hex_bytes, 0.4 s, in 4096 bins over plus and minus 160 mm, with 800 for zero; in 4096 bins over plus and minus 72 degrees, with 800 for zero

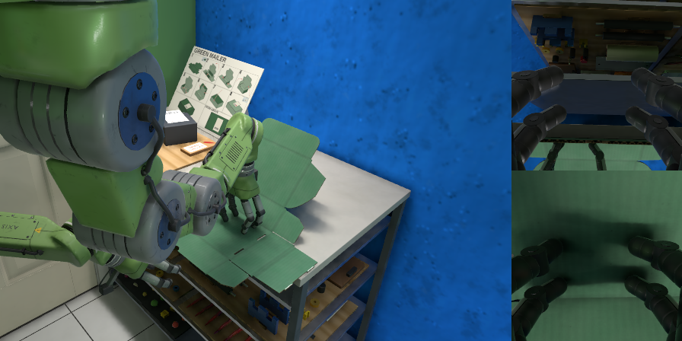R -4 622 835, 0 100 1, -73 0 68, 51, tips 18 -34 147, 18 33 146, -18 32 146, -18 -35 146. L -180 671 702, 49 70 51, -73 1 69, 53, tips 18 35 147, 18 -34 146, -18 -34 147, -18 34 147. Base. Camera 1459, 3 49 87, 100 -6 0

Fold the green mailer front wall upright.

8008008008008008008FD80080080080081B8098008167FF8007FE80C7B67F68347FD80280394E800800800800800800800800800800800800800800800
